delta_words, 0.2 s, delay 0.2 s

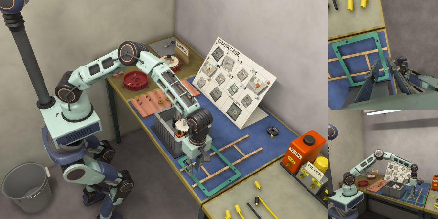R 120 983 668, 0 100 -2, -83 -1 -56, 28. Base. Camera 1061, 0 70 72, 100 0 0

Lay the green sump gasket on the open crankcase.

R right 4 down 34 away 2 tipaway 1
